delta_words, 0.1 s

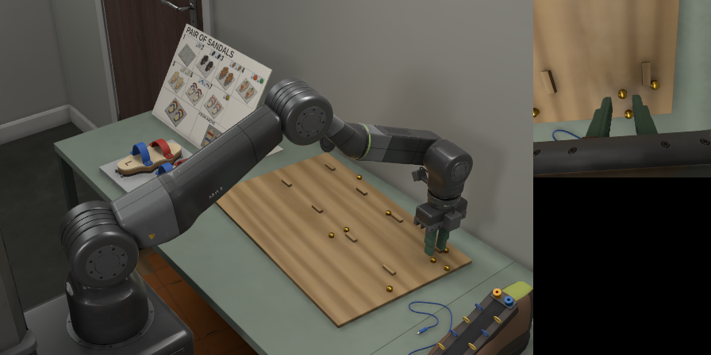R 371 1018 1244, 0 100 0, 85 0 53, 26. Base. Camera 1071, 0 55 83, 100 1 0

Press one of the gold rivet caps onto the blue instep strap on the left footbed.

R right 0 tipaway 0 B500500500
